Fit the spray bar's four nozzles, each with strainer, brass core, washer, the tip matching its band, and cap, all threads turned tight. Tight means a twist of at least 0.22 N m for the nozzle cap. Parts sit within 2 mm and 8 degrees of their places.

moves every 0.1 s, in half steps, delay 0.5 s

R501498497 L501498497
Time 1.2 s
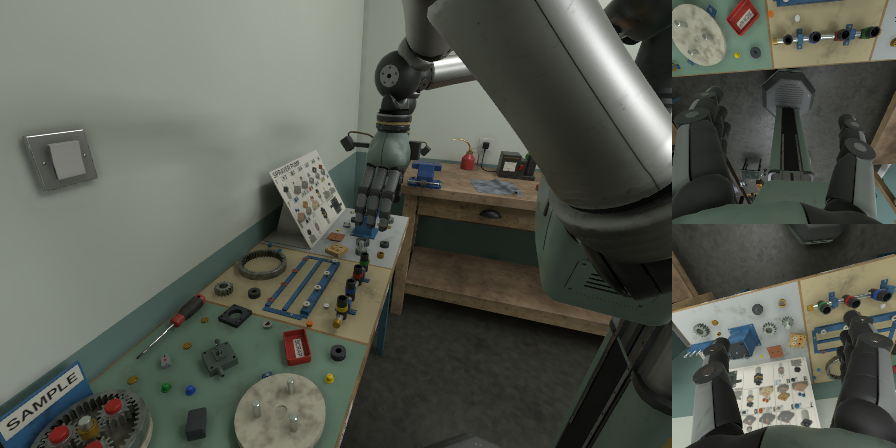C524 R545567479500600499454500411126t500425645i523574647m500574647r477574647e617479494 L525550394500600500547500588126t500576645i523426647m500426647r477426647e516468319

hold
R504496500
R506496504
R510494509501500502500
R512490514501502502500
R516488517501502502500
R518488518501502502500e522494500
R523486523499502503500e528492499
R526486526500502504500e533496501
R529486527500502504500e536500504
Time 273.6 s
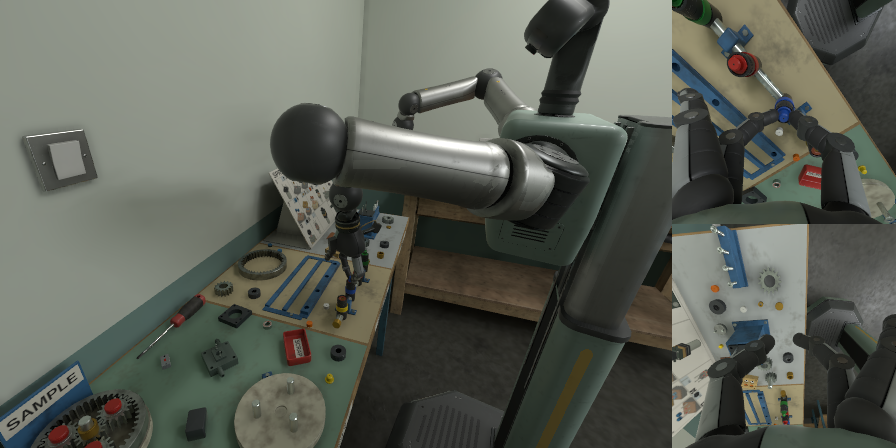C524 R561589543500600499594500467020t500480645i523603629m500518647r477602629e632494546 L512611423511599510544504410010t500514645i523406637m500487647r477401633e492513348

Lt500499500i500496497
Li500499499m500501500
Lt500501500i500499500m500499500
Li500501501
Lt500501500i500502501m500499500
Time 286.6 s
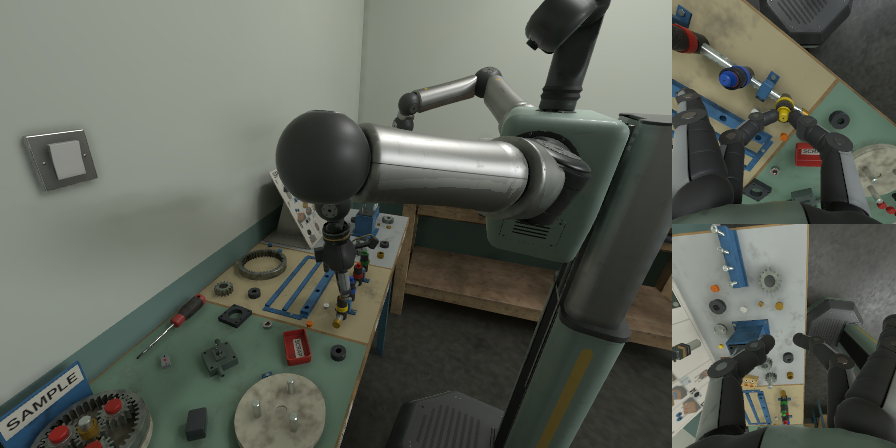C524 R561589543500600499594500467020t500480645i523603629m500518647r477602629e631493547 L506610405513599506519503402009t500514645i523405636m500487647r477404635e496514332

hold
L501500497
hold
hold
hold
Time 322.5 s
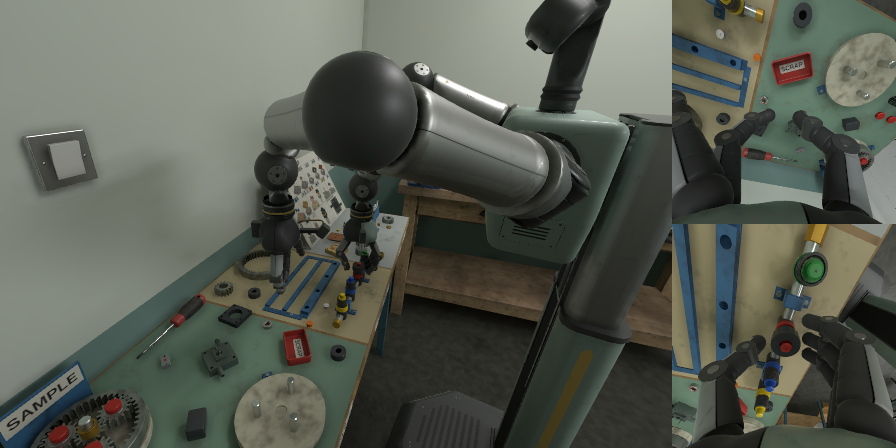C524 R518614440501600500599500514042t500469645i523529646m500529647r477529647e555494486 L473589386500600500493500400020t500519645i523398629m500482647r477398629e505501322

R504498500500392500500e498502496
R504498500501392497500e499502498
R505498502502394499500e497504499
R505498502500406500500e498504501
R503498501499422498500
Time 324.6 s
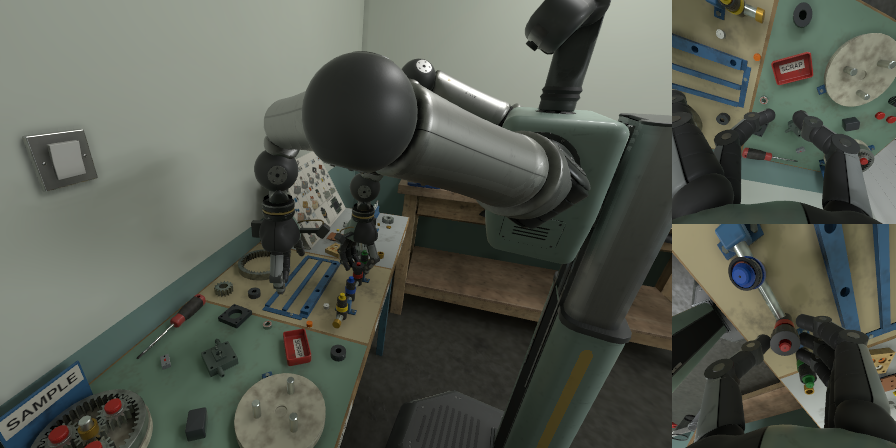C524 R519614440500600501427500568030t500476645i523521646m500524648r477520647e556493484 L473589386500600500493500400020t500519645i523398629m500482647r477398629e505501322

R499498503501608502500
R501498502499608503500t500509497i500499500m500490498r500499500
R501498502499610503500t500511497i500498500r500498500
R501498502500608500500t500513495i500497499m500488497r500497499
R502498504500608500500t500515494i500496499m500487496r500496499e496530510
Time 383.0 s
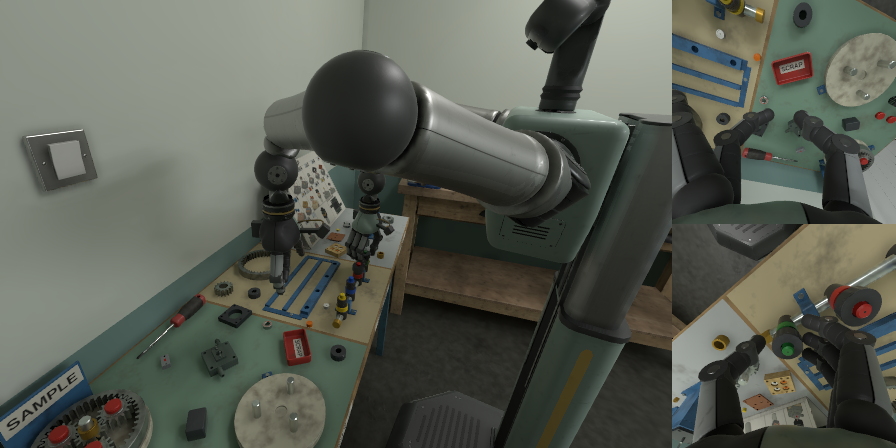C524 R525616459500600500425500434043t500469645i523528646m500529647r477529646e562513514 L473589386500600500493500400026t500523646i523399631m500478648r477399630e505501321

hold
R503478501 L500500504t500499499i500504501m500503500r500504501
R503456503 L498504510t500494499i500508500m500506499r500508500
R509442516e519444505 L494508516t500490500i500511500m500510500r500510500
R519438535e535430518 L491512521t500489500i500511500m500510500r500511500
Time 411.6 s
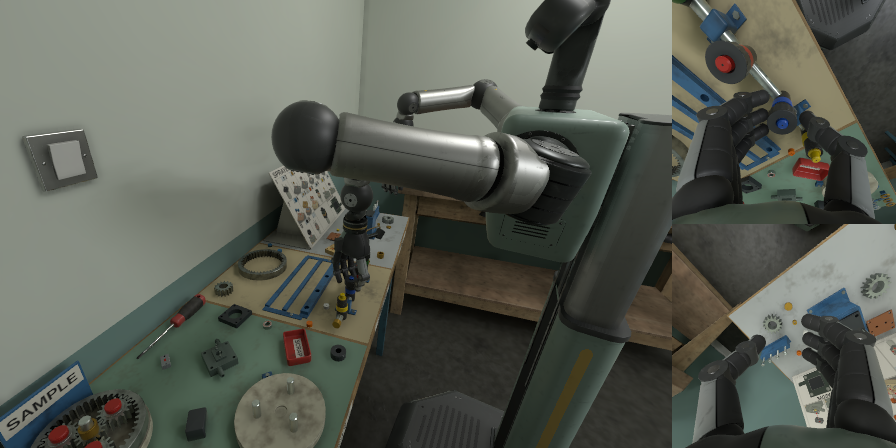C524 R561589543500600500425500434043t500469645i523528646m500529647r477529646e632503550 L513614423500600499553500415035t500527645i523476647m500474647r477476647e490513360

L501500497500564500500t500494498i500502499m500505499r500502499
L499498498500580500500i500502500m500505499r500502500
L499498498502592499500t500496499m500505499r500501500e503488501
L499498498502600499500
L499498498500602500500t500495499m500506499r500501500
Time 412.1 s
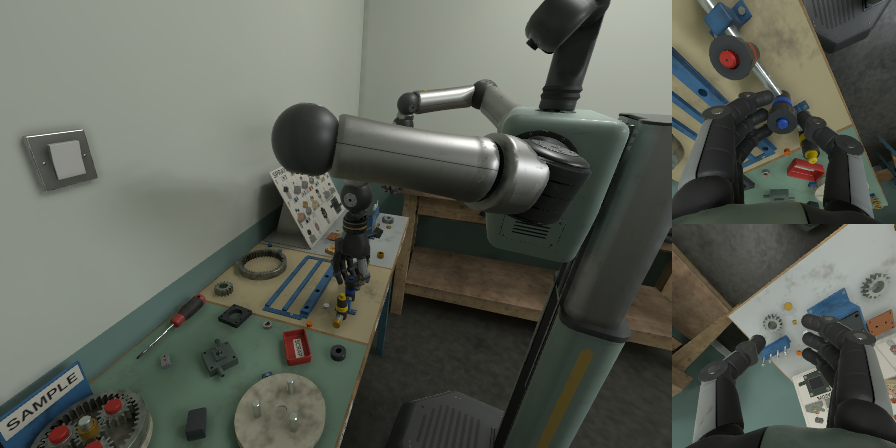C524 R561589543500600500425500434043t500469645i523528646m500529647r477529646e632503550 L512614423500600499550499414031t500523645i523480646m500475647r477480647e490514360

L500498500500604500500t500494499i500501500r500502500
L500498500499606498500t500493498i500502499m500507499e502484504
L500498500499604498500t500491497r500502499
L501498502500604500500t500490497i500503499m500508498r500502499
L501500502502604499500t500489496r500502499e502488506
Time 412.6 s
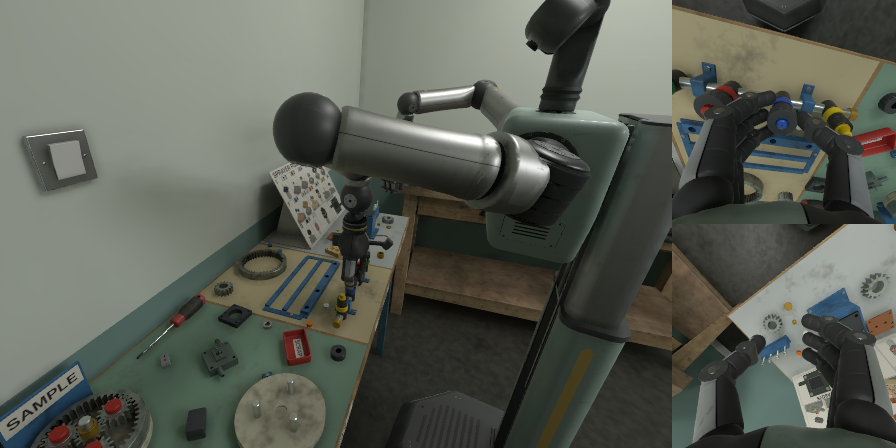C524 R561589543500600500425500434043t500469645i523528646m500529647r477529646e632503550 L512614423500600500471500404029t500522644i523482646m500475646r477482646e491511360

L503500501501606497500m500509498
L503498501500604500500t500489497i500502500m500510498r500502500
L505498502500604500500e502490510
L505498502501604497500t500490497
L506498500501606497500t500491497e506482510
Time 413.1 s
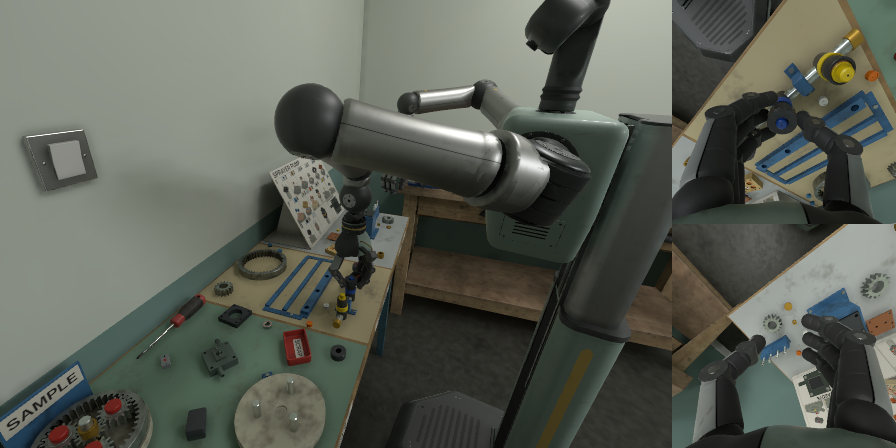C524 R561589543500600500425500434043t500469645i523528646m500529647r477529646e632503550 L512614423500600500404500471028t500522644i523485645m500476647r477485645e491508361

L506500500500604500500t500493498i500499500m500509498r500499500
L506500500500606500500t500495498i500498500m500508498
L506498500502606499500t500496499m500507499r500498501
L506498498501606497500i500498501m500507498r500498501e504488509
L506500498499604498500m500508498
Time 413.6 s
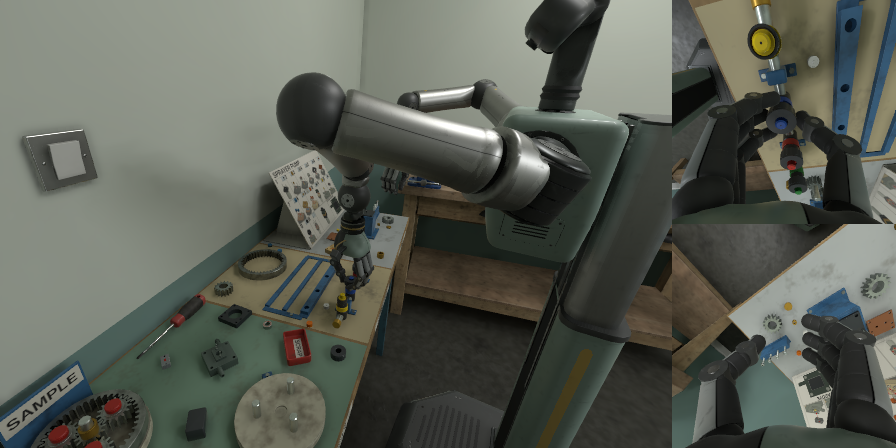C524 R561589543500600500425500434043t500469645i523528646m500529647r477529646e632503550 L511614424501600500423500564028t500521644i523487645m500475647r477487645e492505362

L506500498500604500500e499504503
L505498496502604499500t500496499m500507498
L505498496502606499500t500497499r500499500
L503500497500606500500i500499500
L503500497500606500500
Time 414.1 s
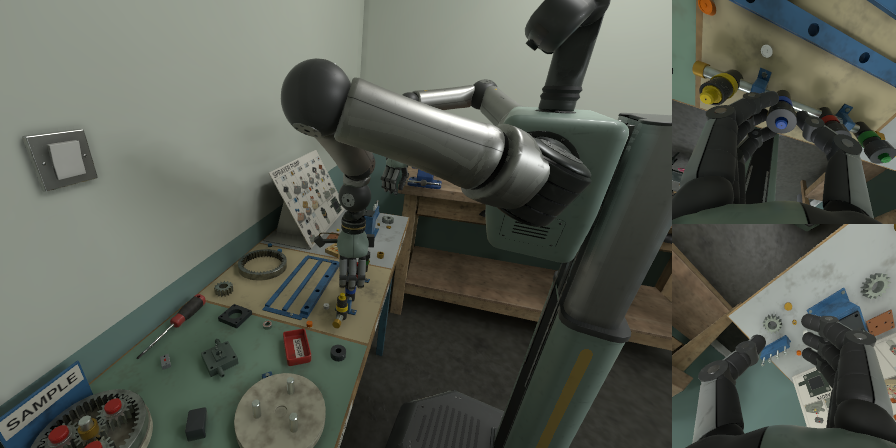C524 R561589543500600500425500434043t500469645i523528646m500529647r477529646e632503550 L512614424501600500511500599029t500521645i523485645m500475647r477485646e493501365

L503498497499600498500
L501498497499588498500m500508498e503488507
L501500497502568499500t500496499i500501500m500509498
L501500497502540499500t500495499r500501500
hold
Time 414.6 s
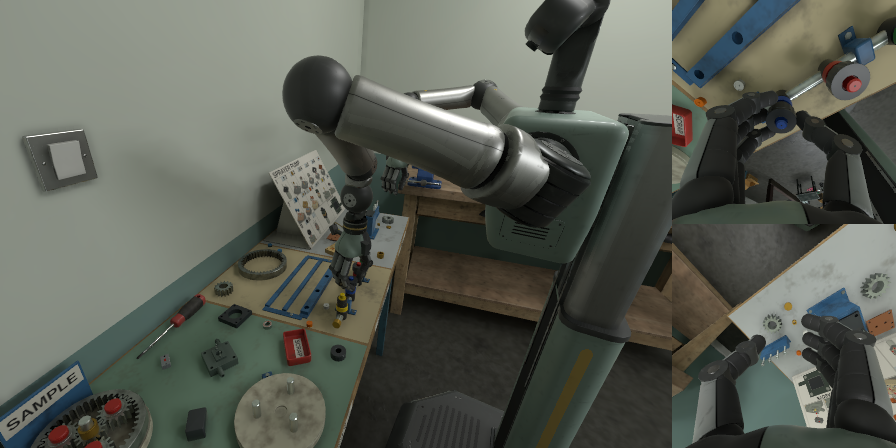C524 R561589543500600500425500434043t500469645i523528646m500529647r477529646e632503550 L513614424500600499589500546029t500521645i523484646m500475647r477484646e494500366

Lm500509498
Lt500496499m500508498
Lt500497499m500506499
Lt500499500m500502500
L502498499500498500500t500501500m500499500r500499500
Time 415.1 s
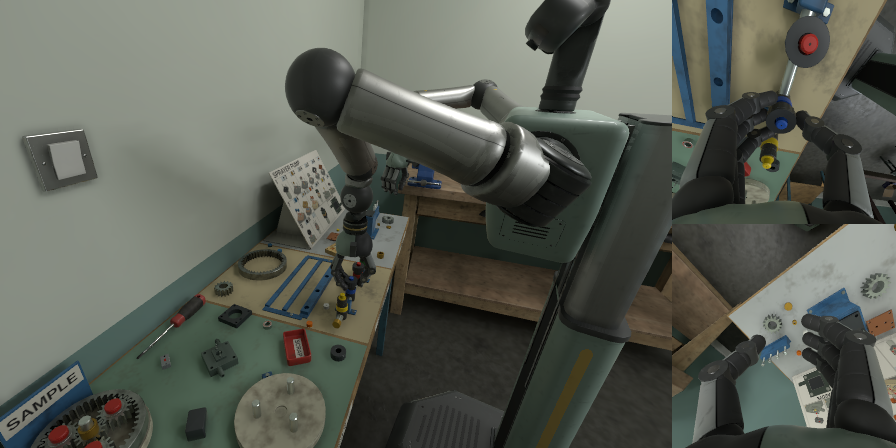C524 R561589543500600500425500434043t500469645i523528646m500529647r477529646e632503550 L513614423500600499599500486029t500521645i523484646m500475647r477484646e494497367

L502498499500494500500i500499500
L501500497500490500500t500501500i500498500m500499500r500498500
L501500497500476500500t500501500r500498500
L501498497500456500500t500503500i500496500m500497500r500496500e501500502
L499498498501428502500t500507500i500491500m500494499r500491500
L500500500499406503500t500508500i500489501m500493499r500489501
L500500500500394500500m500496500
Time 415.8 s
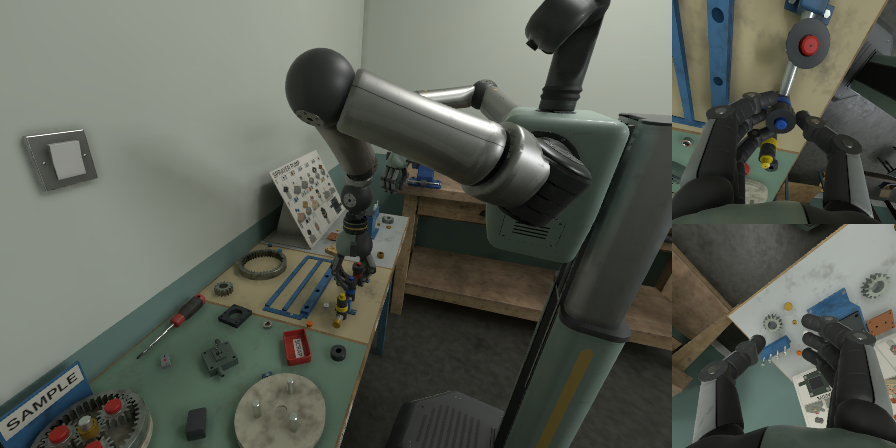C524 R561589543500600500425500434043t500469645i523528646m500529647r477529646e632503550 L513614423500600499599499489032t500522645i523484646m500473647r477484646e494497367

L500500500500392500500m500500499
L499498498501392502500m500502500r500497500e496514495
L499498498501390502500m500503500
L499498498500392500500m500503500
L499500498500392500500m500503500
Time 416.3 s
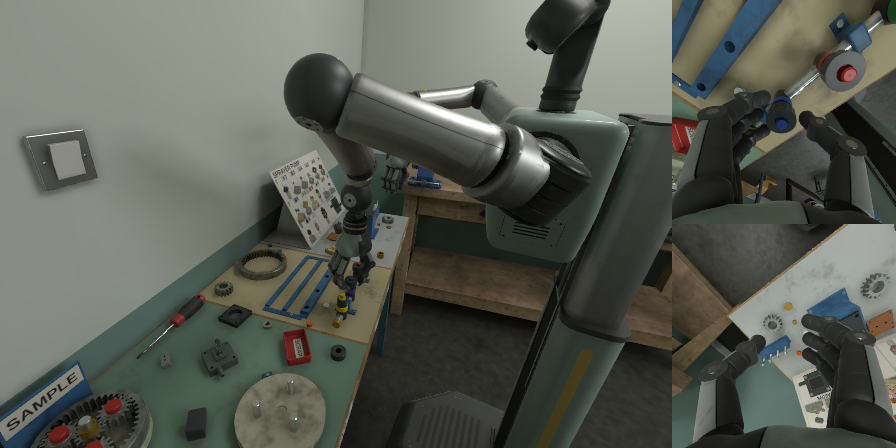C524 R561589543500600500425500434043t500469645i523528646m500529647r477529646e632503550 L513614424500600499587500549043t500528645i523475646m500467647r477475646e494499366

L499500498498390501500e497510499
L499498498499392503500
L500498496499392503500
L500500496501390502500
L500500496500392500500e496514495
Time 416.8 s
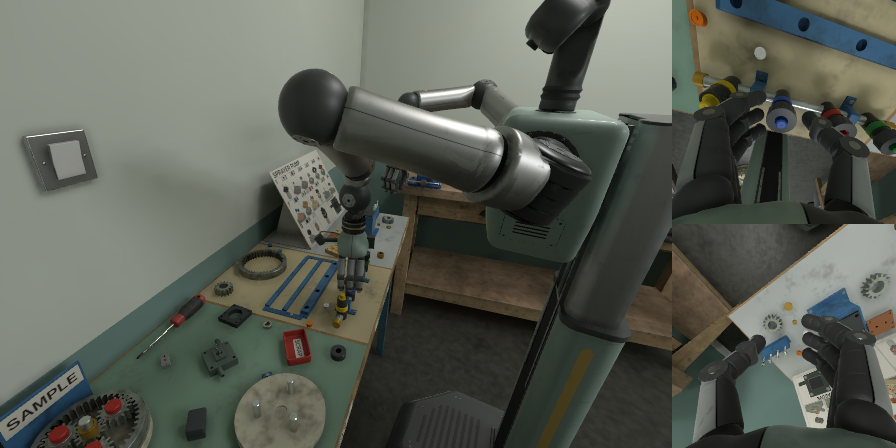C524 R561589543500600500425500434043t500469645i523528646m500529647r477529646e632503550 L512614424501600500504500600044t500531645i523472647m500469647r477471647e492504363

L500498496500392500500
L501498497501390502500
L500500496501392502500e498512496
L500500496500394500500
L503498497500394500500
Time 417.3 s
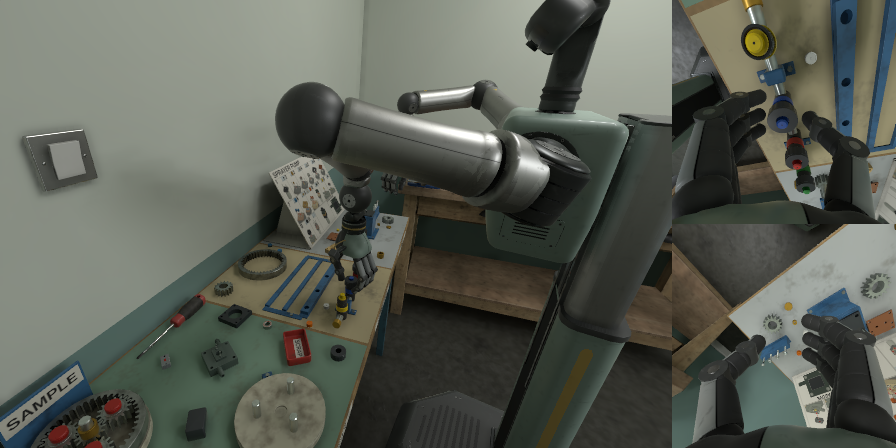C524 R561589543500600500425500434043t500469645i523528646m500529647r477529646e632503550 L512614424500600500417500555042t500531645i523472647m500471647r477471647e491508361

L503498497500392500500e499512503
L503500497500392500500
L503500497500390500500
L503498497499392503500e498508501
L504498498499392503500e500490506
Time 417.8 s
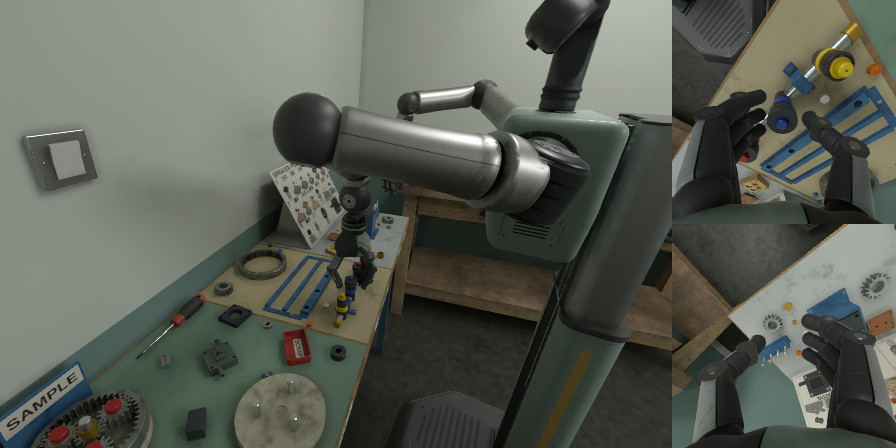C524 R561589543500600500425500434043t500469645i523528646m500529647r477529646e632503550 L512614423500600500410500457042t500531645i523472647m500471647r477471647e491511360

L504500498500392500500e503484507
L504498498500404500500
L502498499500424500500
L501500497501446502500
L501500497501464502500
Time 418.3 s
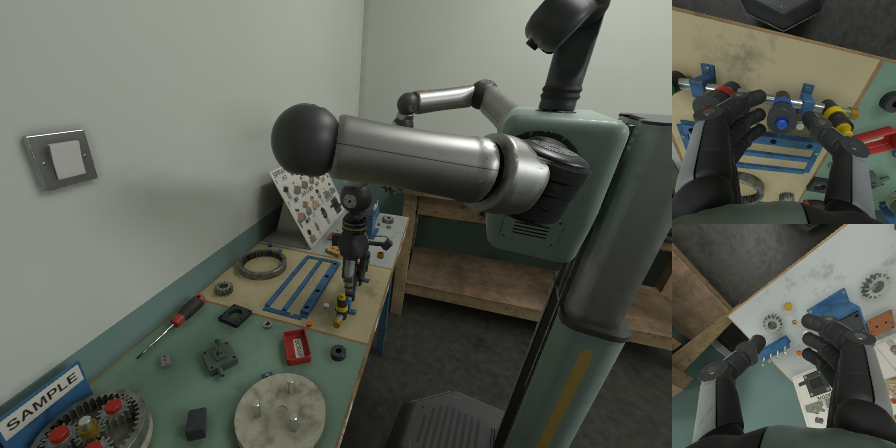C524 R561590543500600500425500434043t500469645i523528646m500529647r477529646e632503550 L512614423499600500489500401042t500531645i523472647m500471647r477471647e490514359

L501498497500482500500
hold
hold
hold
Lt500496500i500504500m500504500r500503500
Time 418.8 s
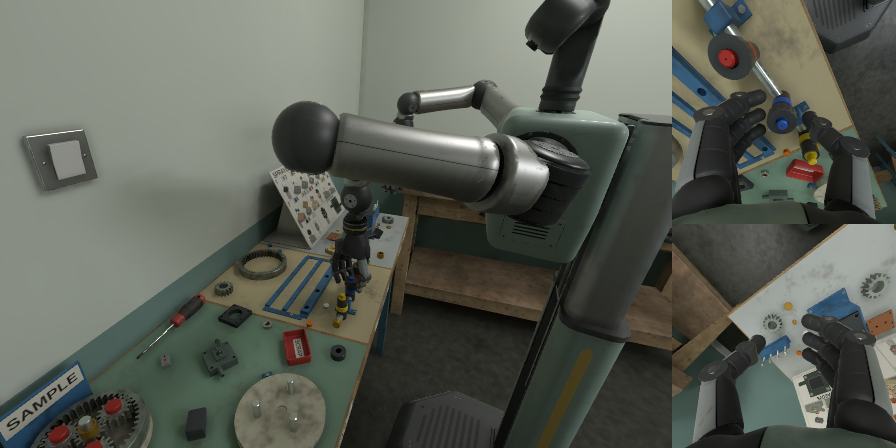C524 R561589543500600500425500434043t500469645i523528646m500529647r477529646e632503550 L512615423500600499558500418042t500531645i523472647m500471647r477471647e490514360

Lt500493500i500508500m500507500r500507500
L502500499500502500500t500490500i500511500m500510500r500510500
L502500499500506500500t500489500i500506500m500504500r500511500
L503498497500518500500t500495500i500506500m500499500r500505500
L503498497500530500500t500500499r500505500e500490500
L499500498500550500500t500493497i500505498m500508498r500502499
L499500498500570500500t500485494i500507497m500513497r500506498
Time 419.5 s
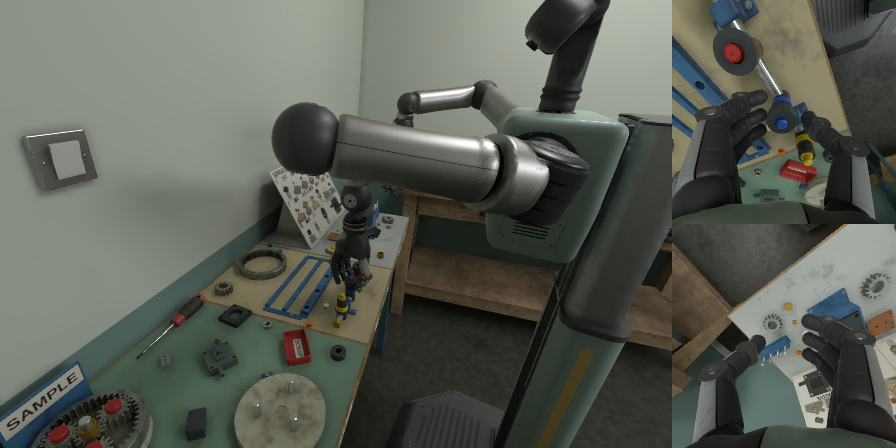C524 R561589543500600500425500434043t500469645i523528646m500529647r477529646e632503550 L512614423500600499561499421037t500528645i523474647m500473647r477473647e490514360

L499500498502584499500t500480492i500508496m500514496r500507496e503488501
L499498498502596499500t500485494i500505498m500511497r500504498
L498498501500602500500t500484494i500503499m500513497r500503499
L499498503499598498500t500483493i500502500m500515496
L501498502499598498500t500482492r500503499e502486504
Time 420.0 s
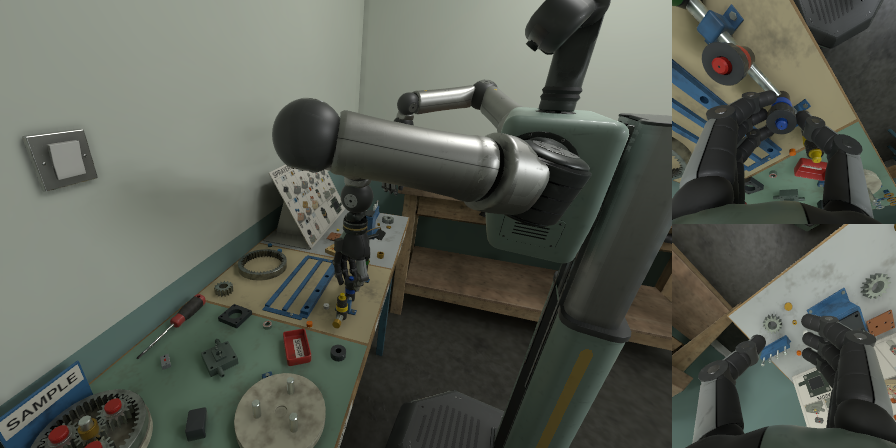C524 R561589543500600500425500434043t500469645i523528646m500529647r477529646e632503550 L513614423500600499540499408031t500522645i523483647m500474647r477483647e490512360

L501498502502600499500t500481492i500503499m500517495r500504499
L502498504502602499500
L503498503500600500500r500503499e502488510
L504498505500600500500i500501500
L506498504499600498500
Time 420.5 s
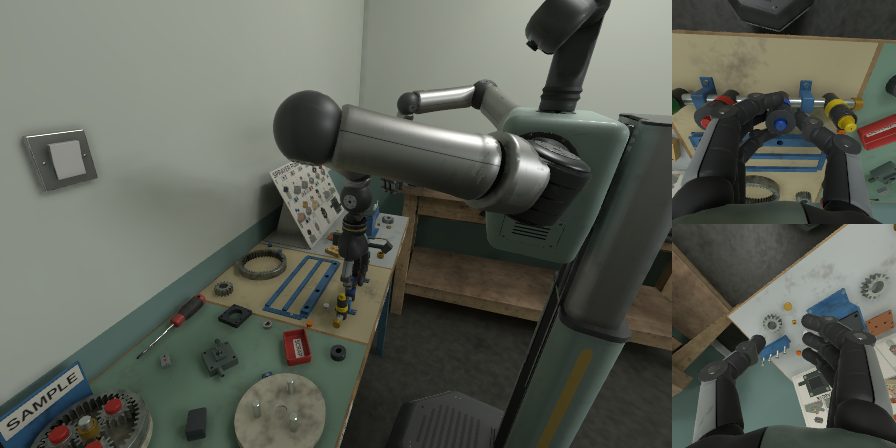C524 R561589543500600500425500434043t500469645i523528646m500529647r477529646e632503550 L512615422500600499455499411027t500520644i523490643m500474647r477488644e491510361

L505498502501602497500e504486509
L507498501502600499500
L509498501502602499500
L509498501499598498500e503488512
L508498499499586498500e504488514
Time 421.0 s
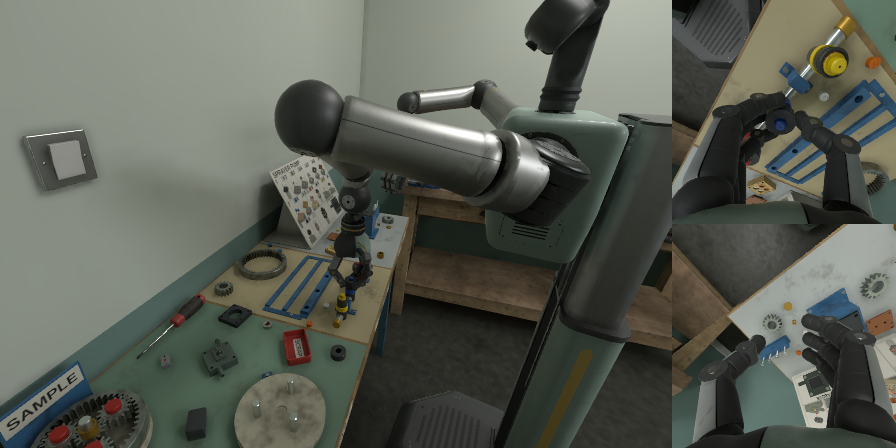C524 R561589543500600500425500434043t500469645i523528646m500529647r477529646e632503550 L511615423500600500401500484027t500519644i523493643m500474647r477489644e492507362

L508498499500572500500e504486509
L507498497502554499500
L507498497500542500500
L507498497500536500500
L507498495499536498500
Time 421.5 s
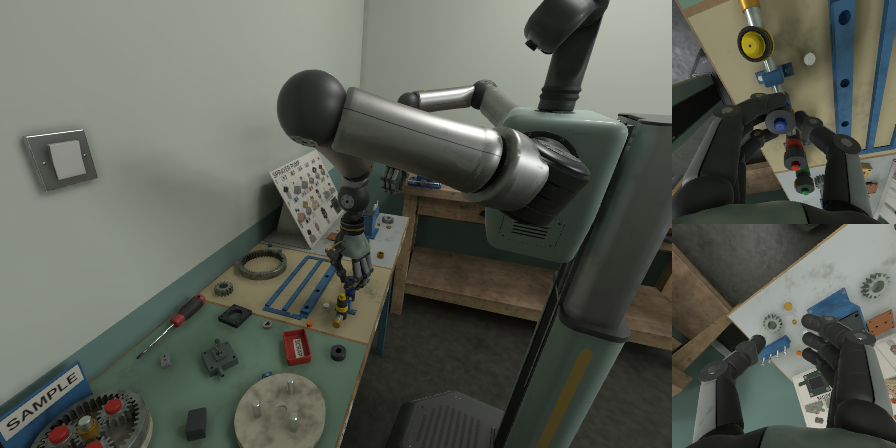C524 R561589543500600500425500434043t500469645i523528646m500529647r477529646e632503550 L511615424500600500429500570027t500519644i523493643m500474647r477489644e492503364

L507498495499536498500
L507498495500536500500
L507498495502536499500
L507498495501536497500
L507498495499536498500
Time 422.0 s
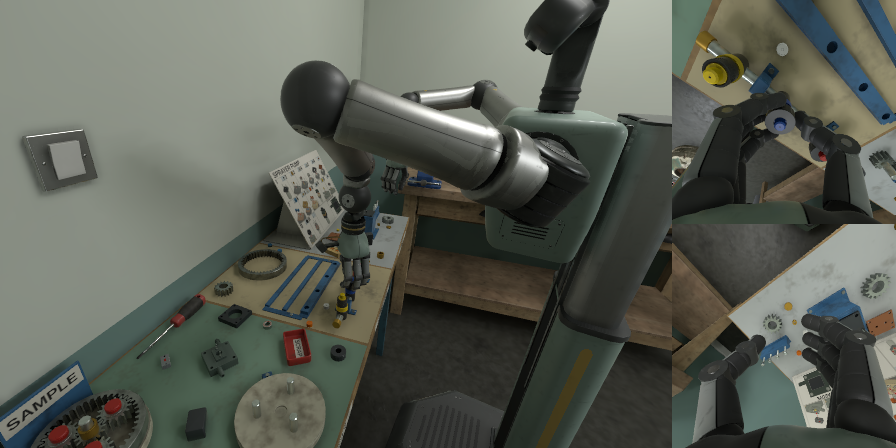C524 R561589543500600500425500434043t500469645i523528646m500529647r477529646e632503550 L512615424500600500472500596027t500519644i523493643m500474647r477489644e493501365

L507498495500536500500
L504498494500536500500e496512495
L504498494500536500500
L504498494500536500500
L504498494500534500500
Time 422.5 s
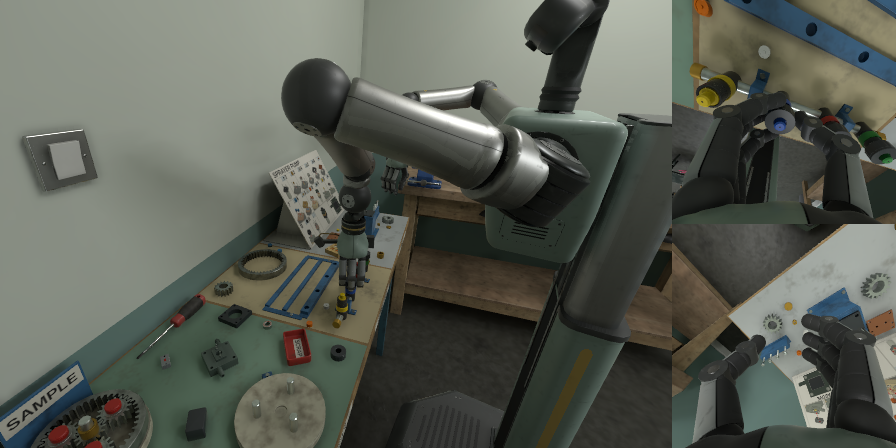C524 R561589543500600500425500434043t500469645i523528646m500529647r477529646e632503550 L512615424501600500506500600027t500519644i523493643m500474647r477489644e493500365

L504498494499526498500
L504498494499518498500t500483493m500519494r500501500
L502498495500514500500
L502498495500512500500
L502498495500512500500
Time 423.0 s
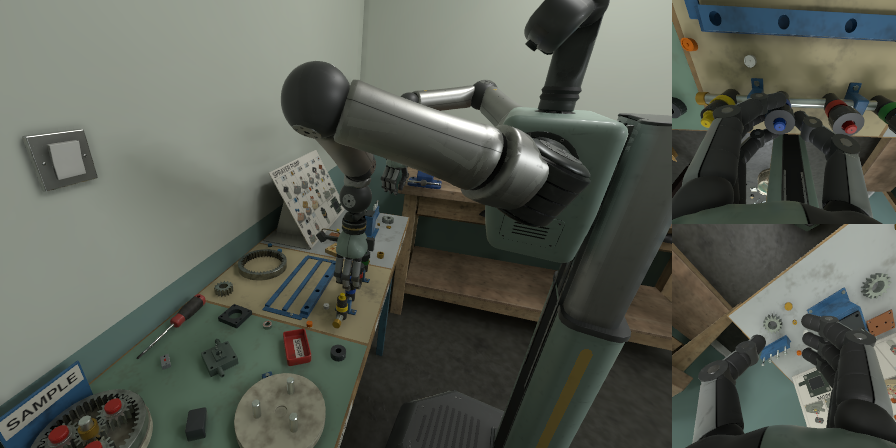C524 R561589543500600500425500434043t500469645i523528646m500529647r477529646e632503550 L512615424500600500539500592027t500519644i523493643m500474647r477489644e493501366

L501498493500514500500
L501498493500514500500
L502498495500512500500
L501498497500498500500
hold
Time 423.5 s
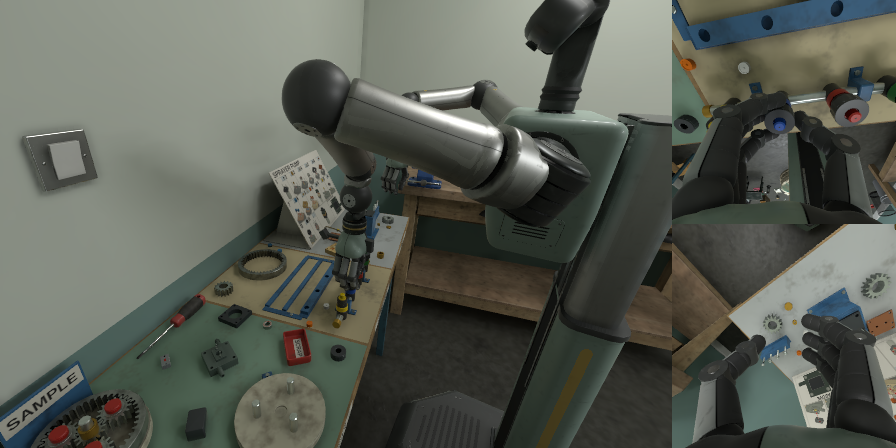C524 R561589543500600500425500434043t500469645i523528646m500529647r477529646e632503550 L512615424500600499554500584027t500518644i523493643m500474647r477489644e493501366

hold
hold
hold
L500498496500508500500
L500498496500516500500t500484494
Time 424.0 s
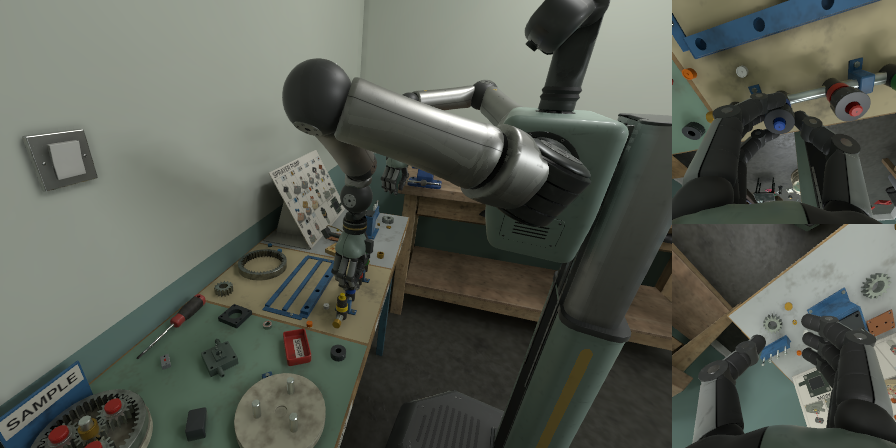C524 R561589543500600500425500434043t500469645i523528646m500529647r477529646e632503550 L513615424500600499560500580027t500518644i523493643m500473647r477489644e493501366

L500498496500518500500
L500498496502518499500
hold
hold
hold
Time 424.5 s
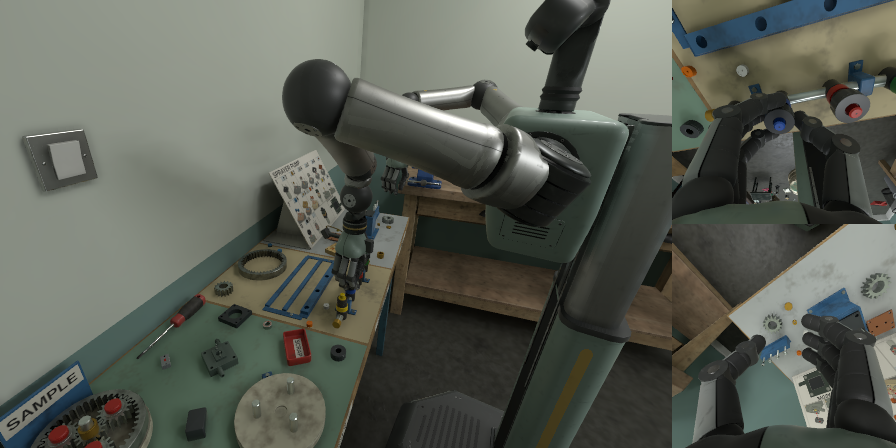C524 R561589543500600500425500434043t500469645i523528646m500529647r477529646e632503550 L513615424500600499561500579027t500518644i523493643m500473647r477489644e493501366

Lt500489496m500515496r500499500
Lt500496499m500505499r500499500
Lt500501500i500499500m500499500
hold
Lt500501500i500498500m500499500r500499500
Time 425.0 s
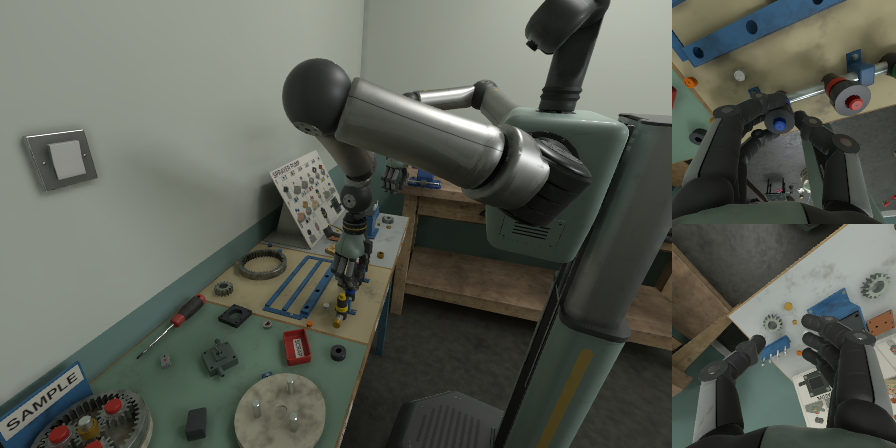C524 R561589543500600500425500434043t500469645i523528646m500529647r477529646e632503550 L513615424501600500569500573028t500519644i523493643m500473647r477490644e493501366

L501500497i500498500m500499500r500498500
Lt500502499i500496500m500497499r500496500
Lt500507500i500489502m500494500r500488502
Lt500512500i500483503m500493500r500481502
Lt500509501i500484503m500496500r500486502
Li500488502m500499500
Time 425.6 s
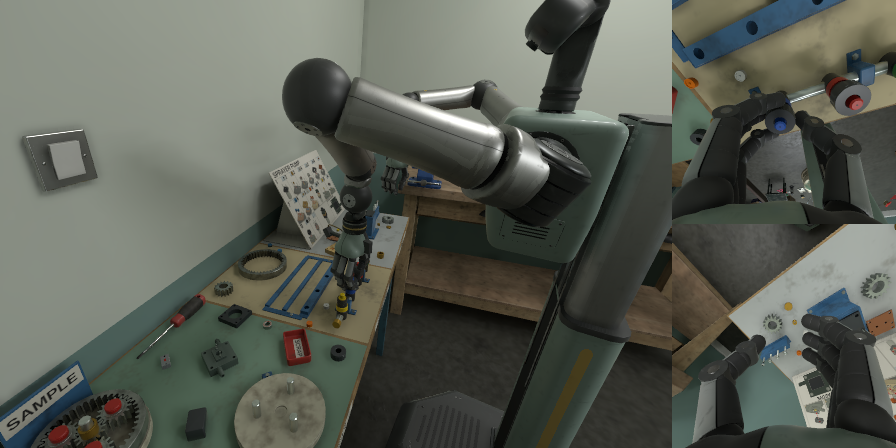C524 R561589543500600500425500434043t500469645i523528646m500529647r477529646e632503550 L513615424501600500569500572032t500521645i523492643m500471647r477489644e493501366

Lt500502501m500502500
hold
Lm500503499
Lt500500499i500499500m500503499
Lm500504499
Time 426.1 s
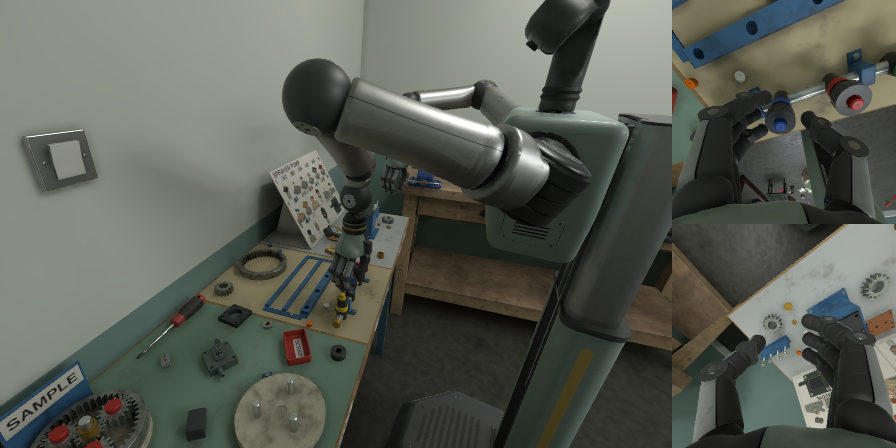C524 R561589543500600500425500434043t500469645i523528646m500529647r477529646e632503550 L513615424501600500569500572047t500530645i523476646m500465647r477472646e493501366

Lm500503500
L501494497i500499500m500501500r500499500
L501476497
L500456496
L498442484
L494440464
L487464427500496500500e509498412
L481490395500490500500e509526381
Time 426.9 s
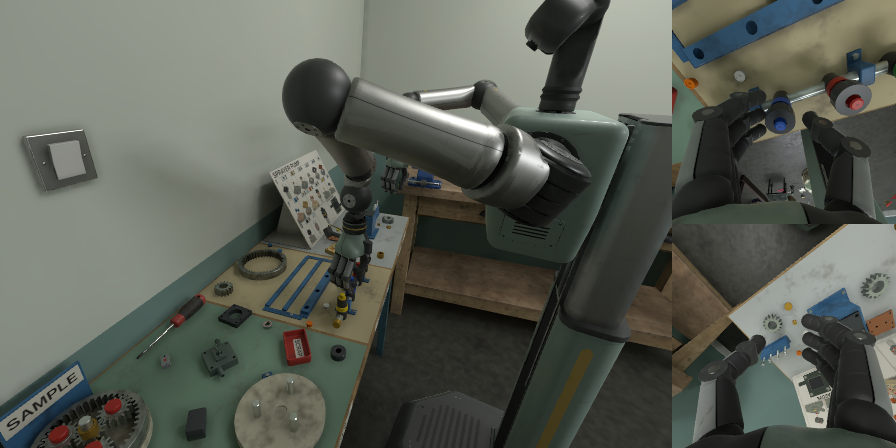C524 R561589543500600500425500434043t500469645i523528646m500529647r477529646e632503550 L513615424501600500569500572043t500531645i523471647m500470646r477471646e493500366

L476512380500480500500
L476526380500470500500
L481540387500472500500
L483552397498482501500e534578395
L489560420498490501500e529574423
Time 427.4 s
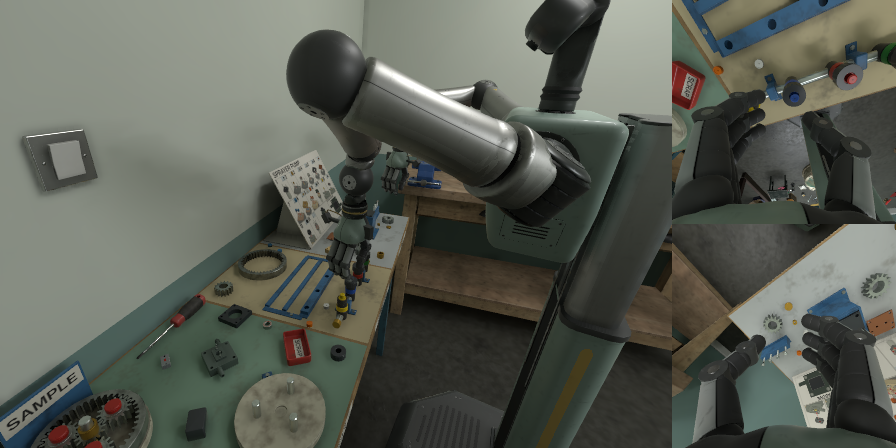C524 R561589544500600500425500434043t500469645i523528646m500529647r477529646e632503550 L511602416500600500568500573043t500531644i523471647m500470646r477471646e496494352

L490562446e519562453
L495548472e506540484
L500532489e498520501
L500514500e495502504
Le496498506
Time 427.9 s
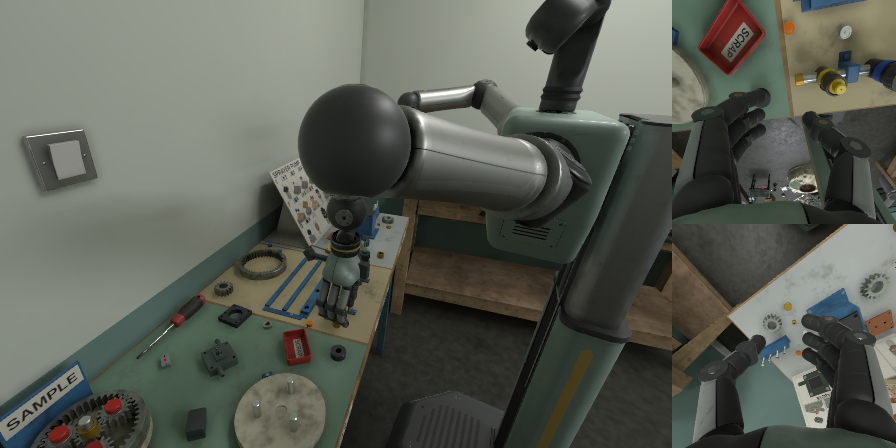C524 R561589543500600500425500434043t500469645i523528646m500529647r477529646e632503550 L505610385500600501552499586043t500531644i523471647m500470646r477471646e504510318

hold
L504498498
hold
hold
hold
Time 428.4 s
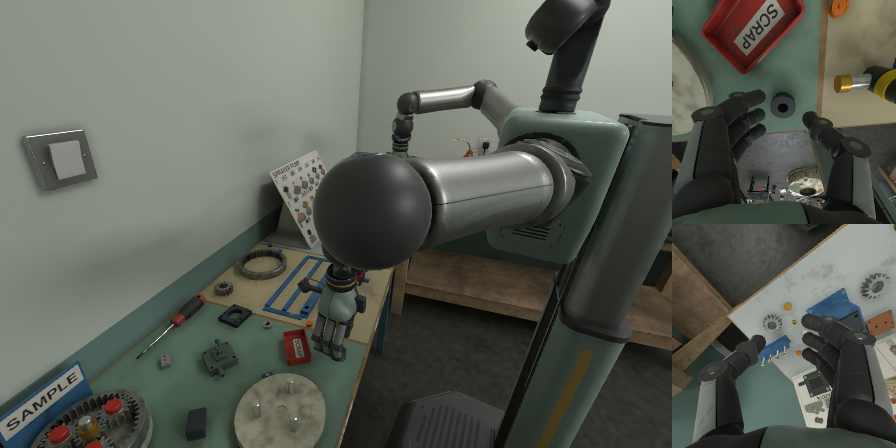C524 R561589543500600500425500434043t500469645i523528646m500529647r477529646e632503550 L503622378500600500550500587043t500531644i523471647m500470646r477471646e507520311

hold
hold
L503498501
hold
hold
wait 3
